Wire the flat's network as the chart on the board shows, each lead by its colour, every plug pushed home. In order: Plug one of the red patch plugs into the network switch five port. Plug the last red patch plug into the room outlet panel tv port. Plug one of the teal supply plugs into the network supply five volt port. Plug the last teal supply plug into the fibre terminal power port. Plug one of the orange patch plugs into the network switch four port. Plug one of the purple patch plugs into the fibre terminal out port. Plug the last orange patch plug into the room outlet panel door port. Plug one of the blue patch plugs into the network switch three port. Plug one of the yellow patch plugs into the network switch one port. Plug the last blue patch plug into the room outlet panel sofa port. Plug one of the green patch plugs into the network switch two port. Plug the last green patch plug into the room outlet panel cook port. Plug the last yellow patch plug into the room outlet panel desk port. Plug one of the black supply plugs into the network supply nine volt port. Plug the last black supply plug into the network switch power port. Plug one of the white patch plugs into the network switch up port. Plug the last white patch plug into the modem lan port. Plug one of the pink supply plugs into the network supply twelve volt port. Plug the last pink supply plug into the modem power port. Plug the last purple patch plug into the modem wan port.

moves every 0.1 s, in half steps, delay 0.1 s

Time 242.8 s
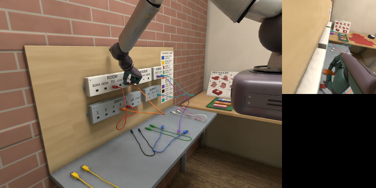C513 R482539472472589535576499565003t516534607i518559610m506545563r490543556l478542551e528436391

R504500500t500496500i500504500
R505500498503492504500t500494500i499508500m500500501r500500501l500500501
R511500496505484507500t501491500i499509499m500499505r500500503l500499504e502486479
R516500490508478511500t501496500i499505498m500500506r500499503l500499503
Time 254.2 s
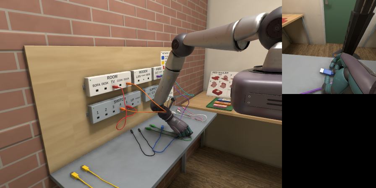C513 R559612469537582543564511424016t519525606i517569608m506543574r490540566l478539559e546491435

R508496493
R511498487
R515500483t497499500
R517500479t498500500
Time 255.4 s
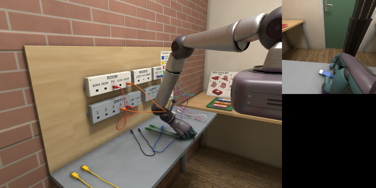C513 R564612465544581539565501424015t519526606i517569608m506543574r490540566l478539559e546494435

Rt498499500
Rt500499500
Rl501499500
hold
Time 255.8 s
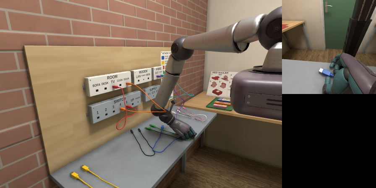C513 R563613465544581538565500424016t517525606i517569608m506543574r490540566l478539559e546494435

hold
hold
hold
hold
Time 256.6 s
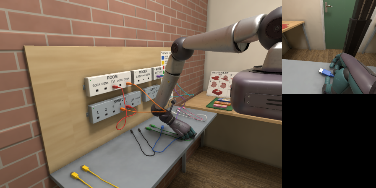C513 R563613465544581538565500424016t517525606i517569608m506543574r490540566l479539559e546494435

hold
Rl500500501
hold
hold
Rt501505500i501495500
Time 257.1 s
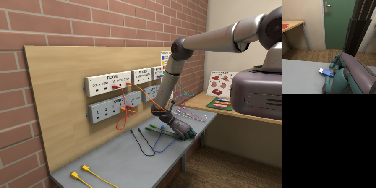C513 R563613465544581538565500424016t517525606i517569608m506543574r490540566l479539560e546494435

hold
Ri501495500
Ri500495500l500500499
Rt500501500i500495500
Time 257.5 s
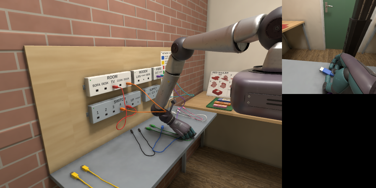C513 R563613465544581538565500424008t518530606i518563608m506543574r490540566l479539560e546494435

Rt500502500i501495500
Rt500503500i501495500
Rt500504500i501495500
Rt501508497i501492496m500501499r500500499
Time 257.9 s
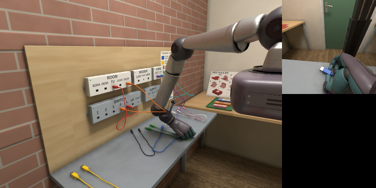C513 R563613465544581538565500424004t518531607i519559609m506543574r490540566l479539559e546494435

Rt502518490i503483488m501500497r500500497l500500498
Rt502520488i504480486
Rm500500497r500500497l501500497
Rm500500497r500500497
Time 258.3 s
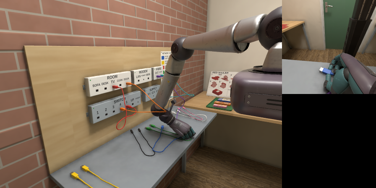C513 R563613465545581538565500424003t517533606i518558609m507543571r490540563l479539557e546494435

Rt502517491i503482489m500500497r500500497l501501498
Rt502513493i503486491m500500497r500500497l500500498
Rm500500497r500500497l500500498
Rt502514492i503485490m500500497l500500498
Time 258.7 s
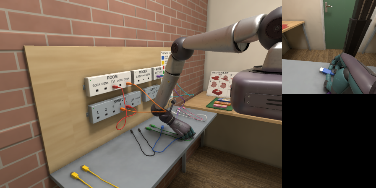C513 R563613465545581538565500424003t518533607i518559609m506543567r491540560l479540554e546494435

Rt501513493i503486491m500500497r500501497l500501498
Rm500501498l500501498
Rt501508496i501491495m500500499r500500499l500500499
Rt500501499i499498499m500500501r500499501l500499501
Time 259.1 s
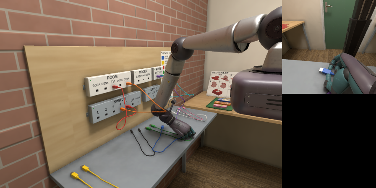C513 R563613465545581538565500424003t517533606i519559609m507544564r491540557l479541552e546494435

Rt500498500i499502500
Rt500496501i500504500r500500501
Rt500494500i500505499
Rt500496500i500503500
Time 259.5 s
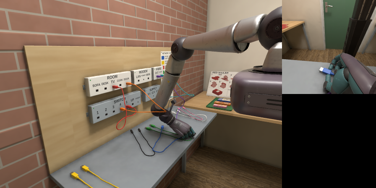C513 R563613465545581538565500424009t517529607i518563609m506544565r491540559l479540553e546495435

Rt500499500i499503500m500500502r500500502l500500502
Rt500502500m500499506l500500504
Ri500501499m500500506r499501504
Rm500500506r499501504l501499504
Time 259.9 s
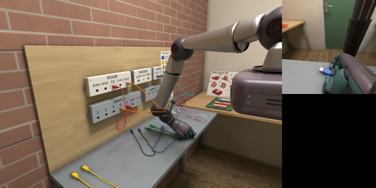C513 R563613465545581538565500424010t517529607i517565608m506543570r491540561l478540556e546495435

Rl500500502
Rr500500502l500500502
Rr500500502
Rl501500501
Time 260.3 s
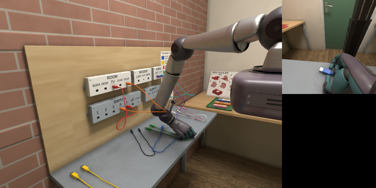C513 R563613465545581538565500424010t517530606i518565608m506543573r490540565l478539559e546494435

hold
hold
Rt500505500i500495500m500500501r500500501
R501498498
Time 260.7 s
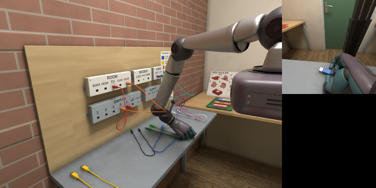C513 R563613465544581538565500424008t517531607i518564608m507543574r490540565l479539560e546494435

Ri500495500
Rt500501500
Rt501506496i502491495m500500499r500500499l500500499
R503498499t502517489i504482488m500500497r500500497l500500497
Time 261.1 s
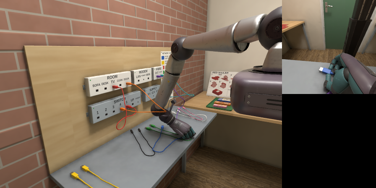C513 R563613465544581538565500424003t518534606i518560608m507543574r490540566l479539559e546494435

Rt504526482i506475481
Rm500500497r500500497l501500497
Rm500500497r500500497
Rm500500497l501500498
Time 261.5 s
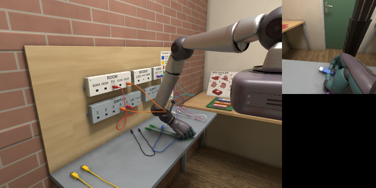C513 R563612465545581538565500424002t518534606i518560608m507543570r490540562l479539556e546494435

Rm500500497r500500497l500500498
hold
Rm500500497r500501497l500500498
hold
Rm500500497l500501498
hold
Rm500501498r499501499l500501499
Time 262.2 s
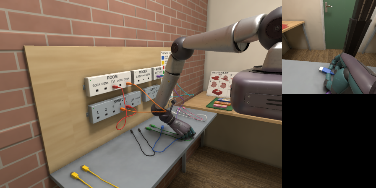C513 R563612465545581538565500424002t519535607i518560608m507543564r490541557l479540552e546494435

R501490498
R501470498e492474498
R502442496500494500500m500501500r500502499l500501499
R504414491500484500500
R508398484501474498500
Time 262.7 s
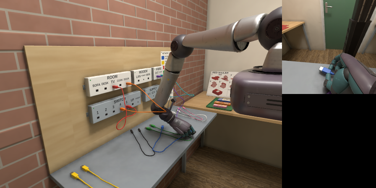C513 R563609465544581538565500424002t519535607i518560608m507544563r490542556l478541551e545491434

R510396476501464498500
R508406466501456498500
R502416459503452499500
R494426453503450499500
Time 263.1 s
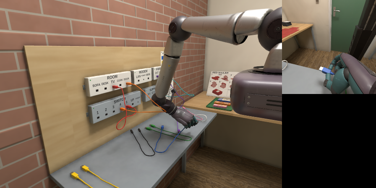C513 R564592461536581547579500439003t519535607i518560608m507545563r490543556l478542551e541468429

R486434446503450499500e451418427
R479442443503450499500e449430422
R472448439503450499500e450442420
R468454438504450497500
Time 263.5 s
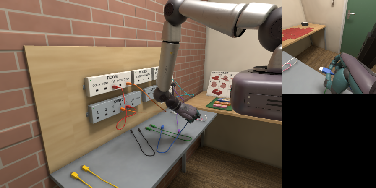C513 R561582454522580556593501463003t519535607i518560608m507545563r490543556l478542551e533456418

R465458436504450497500
R463462435503450499500
R460464436503448499500
R459466438503448499500
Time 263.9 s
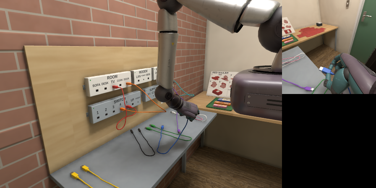C513 R554576444507579562599500489003t519535607i518560608m507545563r490543556l478542551e526449405

R458468439502448501500
R457470439502450501500
R456470440502450501500
R453472441502450501500
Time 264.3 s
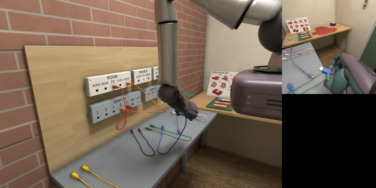C513 R547571435489578562599500517003t519535607i518560608m507545563r490543556l478542551e522445392

R452474443502448501500
R450476444502448501500
R449478446504448502500
R448478448504450502500
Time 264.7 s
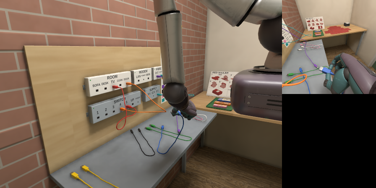C513 R538567426473577557590500543003t519535607i518560608m507545563r490543556l478542551e520442380

R445480449503450504500
R442482449501450503500
R440484450501448503500
R430484448502450501500
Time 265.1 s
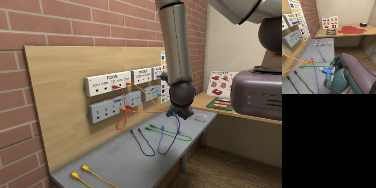C513 R528564417457576549575500566003t519535607i518560608m507545563r490543556l478542551e519440371

R414482444501456503500
R393482445501466503500
R376484453501478503500
R366486470
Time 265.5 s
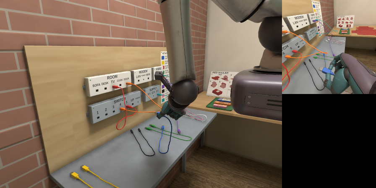C513 R514561409447575539559500581003t519535607i518560608m507545563r490543556l478542551e521437365

R358490490
R358494513
R361500534
R366504550e482530527
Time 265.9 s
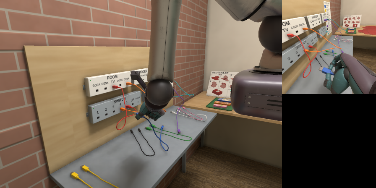C513 R492560407445575537556500583003t519535607i518560608m507545563r490543556l478542551e520438366

R372506562e479536530
R383506570
R396506571
R414508571
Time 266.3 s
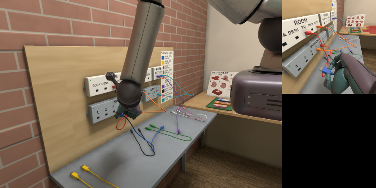C513 R472561416445575537556500583003t519535607i518560608m507545563r490543556l478542551e517444371

R435508568
R460508567
R485508566
R506508565
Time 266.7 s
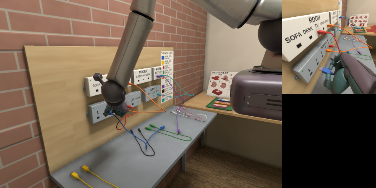C513 R461563427445575537556500583003t519535607i518560608m507545563r490543556l478542551e515448377

R522506560
R531506555
R536506549
R535510546t503526481i506474481
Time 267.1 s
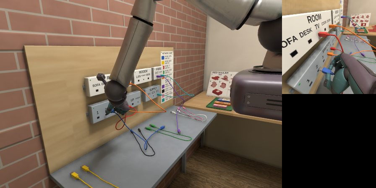C513 R464564437445575537556500583003t519535607i518560608m507545563r490543556l478542551e516449381

R530514544
R526520542
R522524537
R515528532
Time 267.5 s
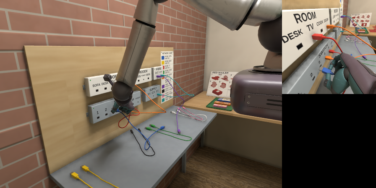C513 R468567443445575537556500583003t519535607i518560608m507545563r490543556l478542551e516451384

R512530526
R509526522500500500500
hold
hold
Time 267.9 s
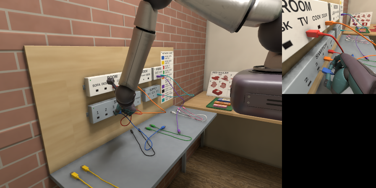C513 R469571447445575537556500583003t519535607i518560608m507545563r490543556l478542551e515455387

hold
hold
hold
hold
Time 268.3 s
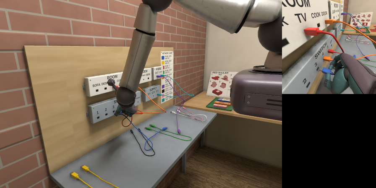C513 R469572448445575537556500583003t519535607i518560608m507545563r490543556l478542551e515455387

R504500502
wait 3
R499498502505494503500
R495498502509490504500e489514481
R492498503509490504500
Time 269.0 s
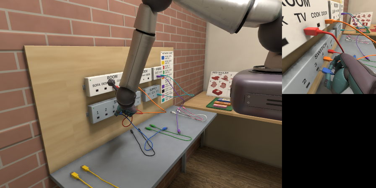C513 R469572448445575537555499584003t519535607i518560608m507545563r490543556l478542551e514456386

R494498504
R495498506498496504500
R496498507494498504500
R502502510491500505500
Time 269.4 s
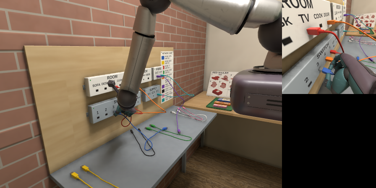C513 R468572449442573537552498586003t519535607i518560608m507545563r490543556l478542551e514456385

R504502511487502503500
R501498507488510497500
R497494501488516488500
R493492496493518483500
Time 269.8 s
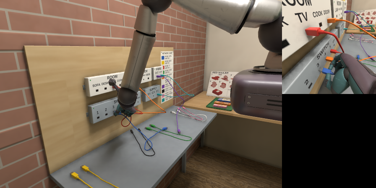C513 R468572450443575534554502584003t518535607i518560609m507545563r490543556l478542551e515455387

R492490494495518482500i506473480
R494492495
hold
hold
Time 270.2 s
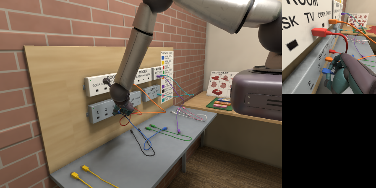C513 R467571449452580537561500579002t518535607i518560609m507545563r490543556l478542551e516455389

hold
R500498500
hold
hold
R496498503499500497500
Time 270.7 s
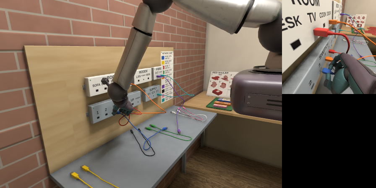C513 R467571449453580537561499579002t518535607i518560609m507545563r490543556l478542551e516455389

R494496504497500496500
R492496507
R491498509
hold
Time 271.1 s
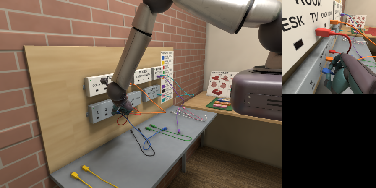C513 R466571449454581536562499579002t518535607i518560609m507545563r490543556l478542551e516456390

hold
hold
hold
hold
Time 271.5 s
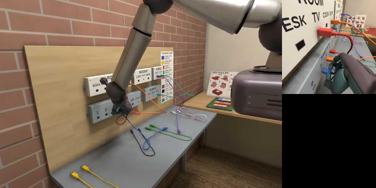C513 R466571450455581536562499579002t518535606i518560609m507545563r490543556l478542551e516456390

hold
R496496503
Ri506473480
R499498502t502518488i504481487m500499503r500499502l500499501
R502500501t501503497i501495496m500498507r500498506l501499503
R504500502t500493500i500506499m500499507r500499506l501498508
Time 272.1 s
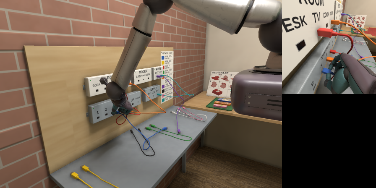C513 R466571450455581536562499579002t518535606i518560609m507544565r490542557l478541551e516456390

Rt500491500i499507499m500500506r500499504l501499505
R507498499t500491501i499508500m500500505r500500502
R511498496499500502500t500496500i499503500r500500502l500500502
R514498494t499500500r500500502
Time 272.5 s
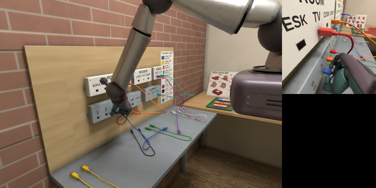C513 R466571450454581536561499579015t517526606i517568607m507543573r490541563l479540557e516456390

R519500489t500501500i500499500r500500502
R520500487l500500501
R520500487r500499501
Rr500499501
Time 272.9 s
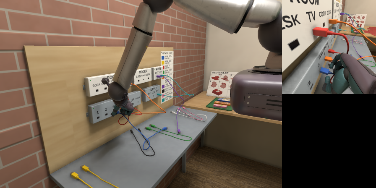C513 R468572448454581536561500579014t517526606i517567607m507543574r490541565l478539559e516454389

hold
R505498498
hold
hold
R502500501t500505500i500495500
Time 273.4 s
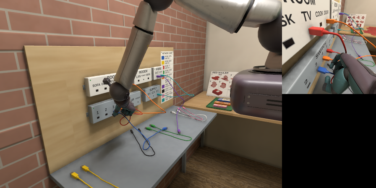C513 R469572447454581536561500579013t517527606i517567607m507543574r490540566l478539559e516454389

R501502503
Ri501495500
Rt500502500i501495500
Ri501495500
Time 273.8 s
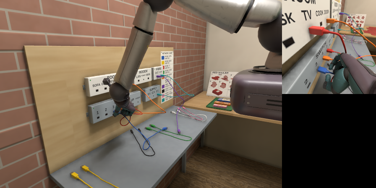C513 R469572448454581536561500579005t517532606i518561608m507543574r490540566l478539559e516454389

Rt500502500i500495500
R501498503t500503500i500495500
Rt500504500i500495500
Ri501495500
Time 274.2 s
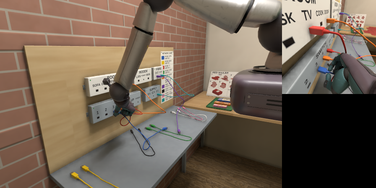C513 R469572448454581536561500579000t517535606i519555608m507543574r490540566l478539559e516455389

Rt500503500i500501500
Rt500501499i500498499
Rt501505496i501493496m500500498r500500498l501500498
Rt501509494i502488493m500500497r500500497
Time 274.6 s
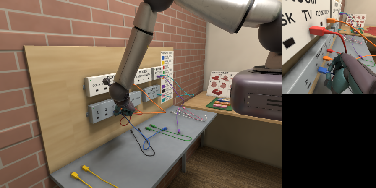C513 R469572448454581536561500579000t518536606i519554608m507543573r490540565l478539559e516455389

Rt501511494i502488493m500500497r500500497l501500497
Rt501511494i502488493m500500497r500500497
Rm500500497r500500497l501500498
R496498505m500500497r500500497l500500498
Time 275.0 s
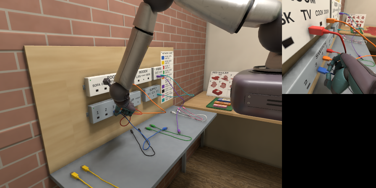C513 R469572448454581536562500579000t518536606i519554608m507543569r490540561l479539556e516455389

R492498507i502488492m500500497r500500497l500500498
R488498512
R484498514t502511494m500500497r500501497l500501498
R478496518
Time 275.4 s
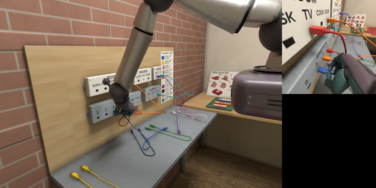C513 R469572448454581536562500579000t517537605i519554608m507543566r490540558l479540553e516455390

R475494519
R475496519m500501498r500501499l500501498
R474494521
hold
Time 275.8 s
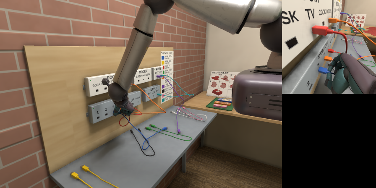C513 R468572449455582536562500579000t516537605i519554607m507544563r490541556l478541551e516456391

R474494521501498503500m500501499r499502499
hold
hold
hold
